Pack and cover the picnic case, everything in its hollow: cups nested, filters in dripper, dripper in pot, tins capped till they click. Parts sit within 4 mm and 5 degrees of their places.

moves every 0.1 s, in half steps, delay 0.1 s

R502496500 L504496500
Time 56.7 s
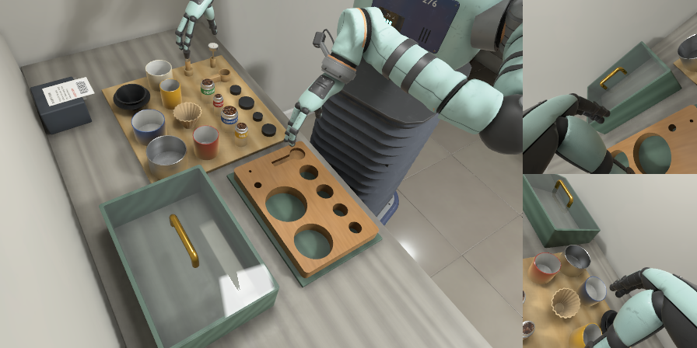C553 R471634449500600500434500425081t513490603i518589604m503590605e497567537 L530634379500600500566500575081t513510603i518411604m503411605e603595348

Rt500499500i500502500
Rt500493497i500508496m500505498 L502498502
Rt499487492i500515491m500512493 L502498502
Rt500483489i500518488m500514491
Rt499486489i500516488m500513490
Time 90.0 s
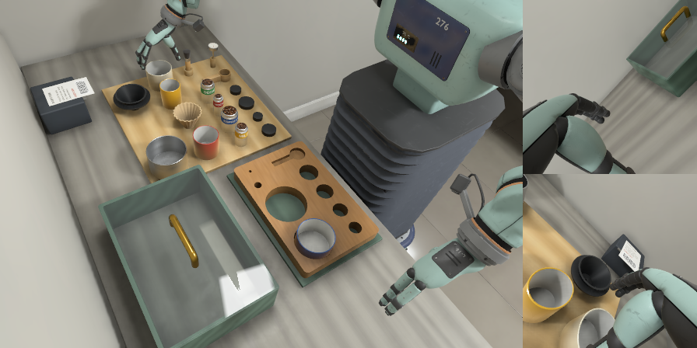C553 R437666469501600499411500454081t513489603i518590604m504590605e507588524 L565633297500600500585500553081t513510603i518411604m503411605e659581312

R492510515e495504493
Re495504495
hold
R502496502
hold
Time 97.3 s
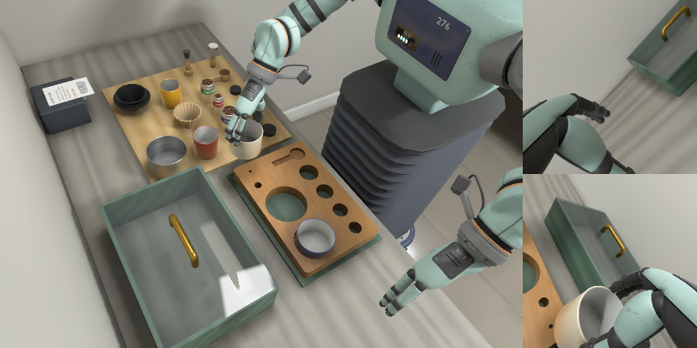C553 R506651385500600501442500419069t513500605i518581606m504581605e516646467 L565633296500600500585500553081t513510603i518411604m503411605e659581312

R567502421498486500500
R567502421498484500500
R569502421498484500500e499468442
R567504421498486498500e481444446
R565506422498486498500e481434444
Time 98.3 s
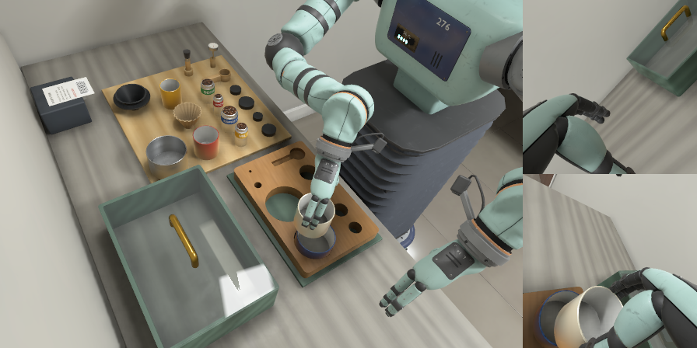C553 R540658343500600501460501408069t513500605i518581606m504581605e523630432 L565634296500600500585500553081t513510603i518411604m503411605e659581312

R511510489
R502500500
hold
hold
R502502504
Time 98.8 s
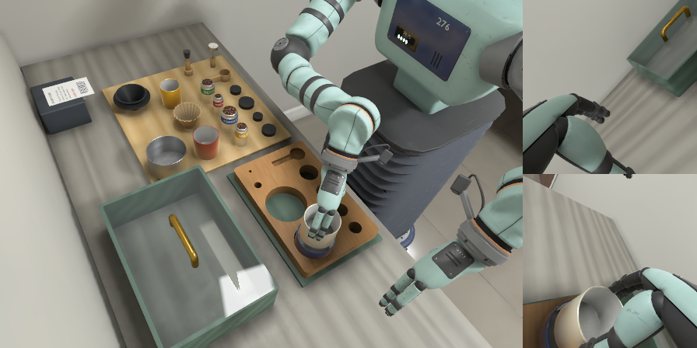C553 R542659341500600500460500408069t513500605i518581606m504581605e525630431 L565633296500600500585500553081t513510603i518411604m503411605e659581312

R502506504
R500508504
R500510504
R500518504
R500526502
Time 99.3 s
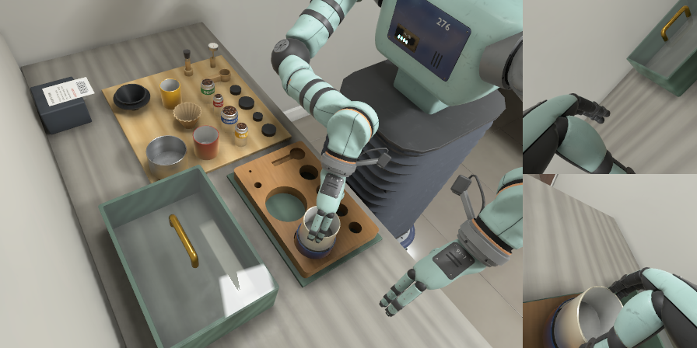C553 R542664341500600500460500408069t513500605i518581606m504581605e526632432 L565633296500600500585500553081t513510603i518411604m503411605e659581312

R500534502
R500538504i498490501
R499534504
R500524504
R500510504
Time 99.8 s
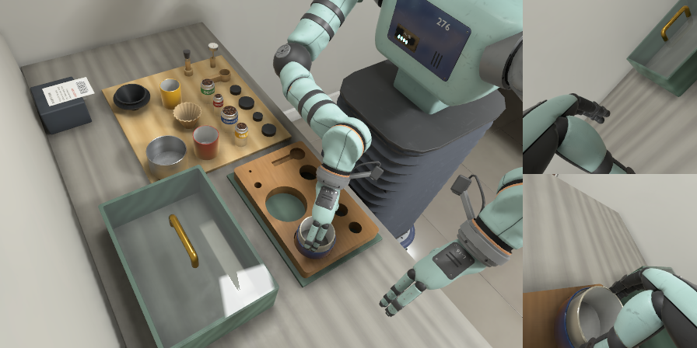C553 R542674341500600500460500408069t513500605i517581606m503581605e527636434 L565633296500600500585500553081t513510603i518411604m503411605e659581312

R500500502
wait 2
Rt500512500i500493501m501496500
R500498504t500504500i500498500m500499500
Rt500499500i500501500m500501500
Ri500501500m500501500
Rt500498500i500502500m500502500
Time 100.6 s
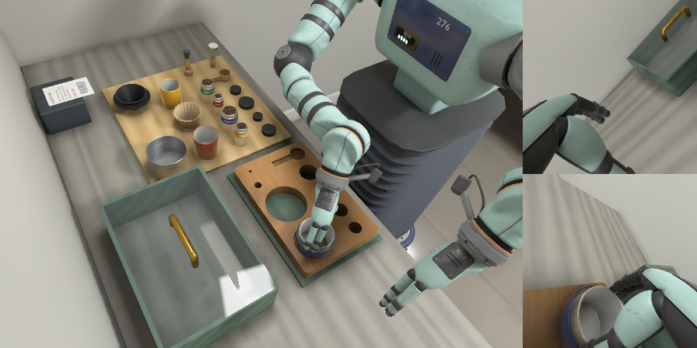C553 R542674341500600499460500408072t513498604i517583605m503582605e527636434 L565633296500600500585500553081t513510603i518411604m503411605e659581312

Rt500498500i500502500m500503500
R500496502t500495500i500504500m500505500
Ri500504499
Rt500497500i500502500
hold
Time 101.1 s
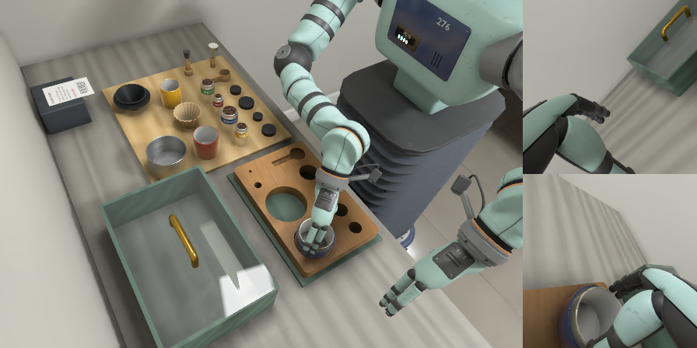C553 R542674341500600500460500408081t513493604i517587605m503587605e527636434 L565633296500600500585500553081t513510603i518411604m503411605e659581312

R500494504t500499499
R499482504
R495472509t500501500i500498500m500498500
R479470525t500501500
R461470543i500499500
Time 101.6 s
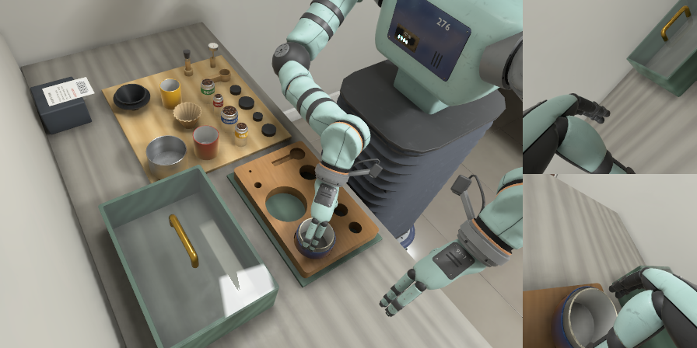C553 R539670343500600500460500408081t513493604i517585605m503586605e525635436 L565633296500600500585500553081t513510603i518411604m503411605e659581312

R443474561500502500500e452498552
R432480573e448498567
R427484577500502500500e452500572
R427486577502504500500
R427490577
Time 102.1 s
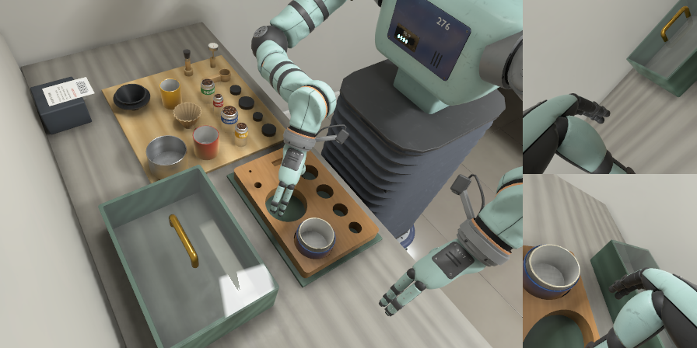C553 R521665362500600499458499409080t513494604i517586605m503586605e512635455 L565633297500600500585500553081t513510603i518411604m503411605e659581312

R427490577500502500500
R425492578500504500500
R425494578
R427494577502502500500
R427494577502504500500
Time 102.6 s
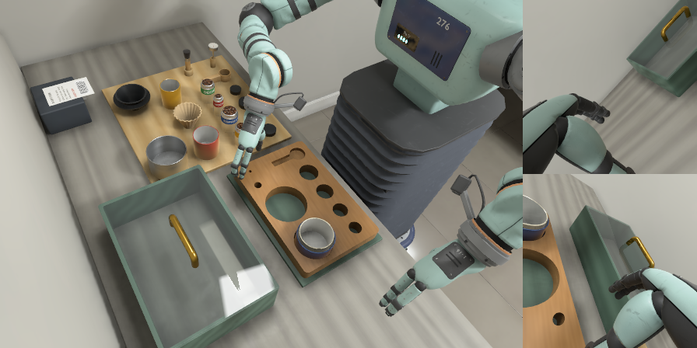C553 R500663383500600499456499410080t513494604i517586605m503586605e504633478 L565633297500600500585500553081t513510603i518411604m503411605e659581312

R427496577
R429500575500502500500
R430506573500504500500
R436510568
R454516550
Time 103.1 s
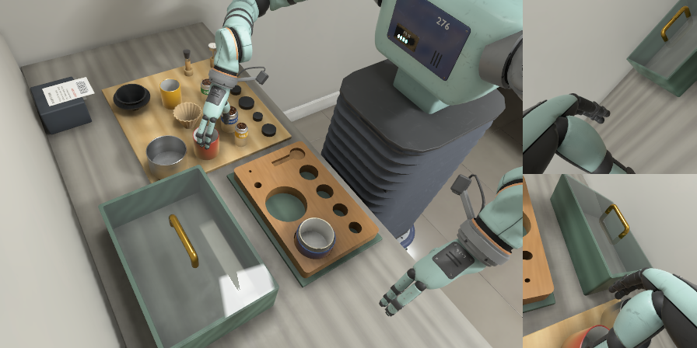C553 R480665403500600500453500412080t513494604i517586605m503586605e503629497 L565633297500600500585500553081t513510603i518411604m503411605e659581312

R475518529
R490510513
R499502504
hold
hold
R502512502
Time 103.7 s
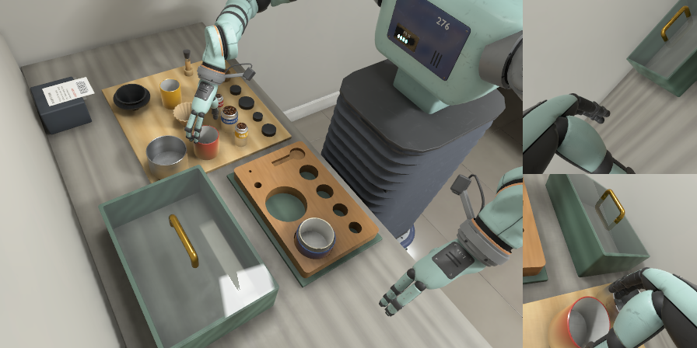C553 R477668407500600500453500412080t513494604i517586605m503586605e504629500 L565633297500600500585500553081t513510603i518411604m503411605e659581312

R500526500500500502500t500505500i500496500m500496500
R500526500t500507500i500494500m500494500
R500520502t500507500i500494500m500494500
R502510502t500507500i500494500m500494500
R502502502t500507500i500494500m500494500
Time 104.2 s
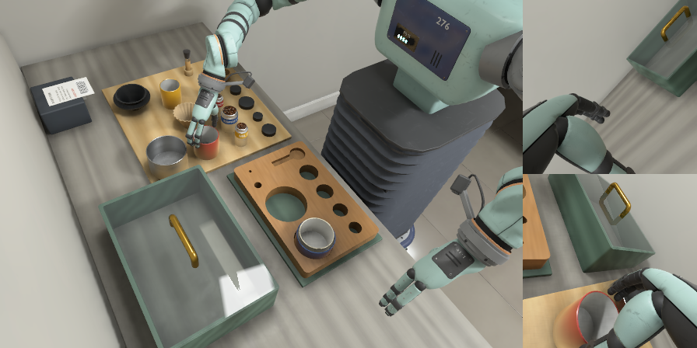C553 R476674407500600500453500412067t513500604i517579605m503580605e506632499 L565633297500600500585500553081t513510603i518411604m503411605e659581312

Rt500507500i500494500m500495500
Rt500501500i500499500m500495500
Rt500508501i500495501m500498501
Rt500515500i500491501m500497500
Rt501521499i500487500m500495500
Ri500488500
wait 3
R504484498
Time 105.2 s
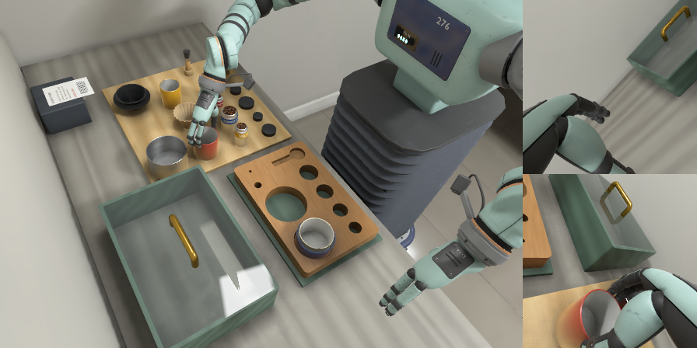C553 R477674407499600500453500412060t513504604i518576605m503576605e506632499 L565633297500600500585500553081t513510603i518411604m503411605e659581312

R511468491
R529460474
R547458456
R561462440500498500500
R570466431500496500500
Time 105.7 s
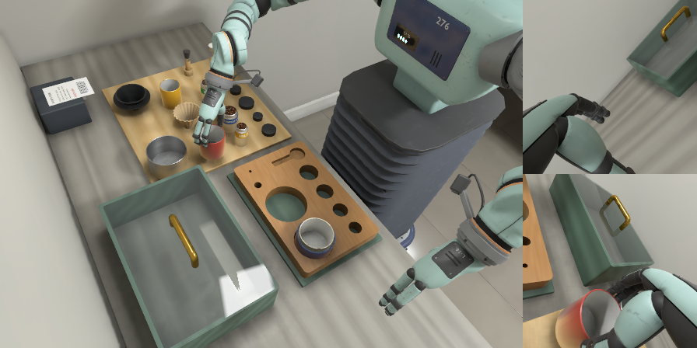C553 R484666399499600500453500412060t513504604i518576605m503576605e503631491 L565633297500600500585500553081t513510603i518411604m503411605e659581312

R572470429500496500500
R572474429
R574476429500496498500
R574476430
R574478430498496500500
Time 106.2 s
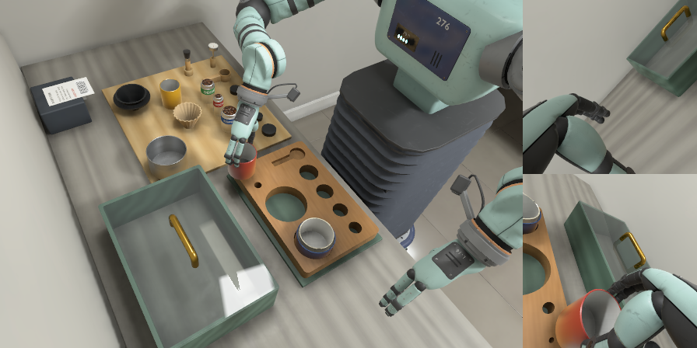C553 R504659379500600501456501410060t513504604i518576605m503576605e504630469 L565633296500600500585500553081t513510603i518411604m503411605e659581312

R574480429498496500500
R574480429
R572482431500496500500
R574484430
R574486430498496500500
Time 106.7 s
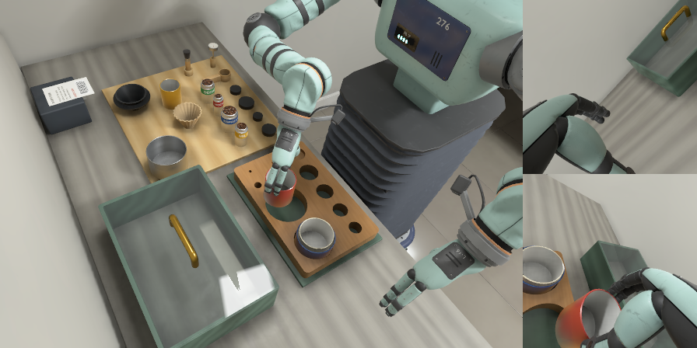C553 R525655358500600501459501409060t513504604i518576605m503576605e512628445 L565633296500600500585500553081t513510603i518411604m503411605e659581312

R568492433
R563498440
R545506458
R525512477
R511508493
